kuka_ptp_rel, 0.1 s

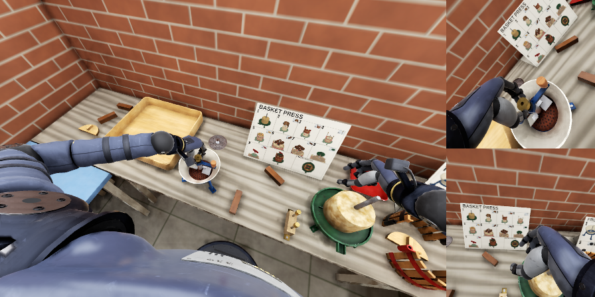R joints 1 79 -20 134 35 -49 94, 450 -268 1099, 18 47 -87, 93 -37 0, 27, tips 15 18 125, 15 76 125, 6 44 74, -10 40 66, -21 39 60. L joints 33 65 -65 117 33 -45 40, 452 239 958, 0 1 -100, -92 40 1, 22, tips 15 -30 124, 23 -68 125, 6 -65 124, -10 -43 56, -22 -42 51. Torso joints 867. Base. Head 17 55. Camera 120 22 1568, 55 17 -82, 29 -96 0

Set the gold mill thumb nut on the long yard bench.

R: PTP_REL {A1 0.10, A2 -0.09, A3 -0.04, A4 -0.06, A5 0.07, A6 -0.05, A7 -0.11}
R: GRIP(27.2)
L: PTP_REL {A1 -1.93, A2 -3.72, A3 2.06, A4 0.99, A5 -5.65, A6 -9.94, A7 10.40}
L: GRIP(6.8)
